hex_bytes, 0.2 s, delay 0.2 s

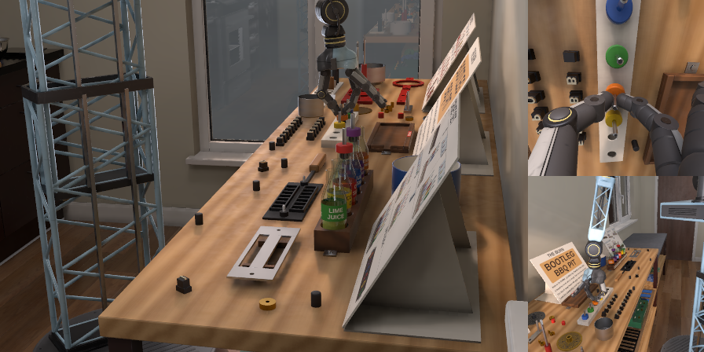R 209 480 2194, 10 100 -2, 97 -10 -24, 1, tips 0 -15 176, 30 115 165, 0 9 177, -30 119 162. Base. Camera 546, -1 30 96, 100 3 0

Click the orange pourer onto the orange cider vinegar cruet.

6C5870640800800800FFF8008008008007ED8088008008008007C481F800800800
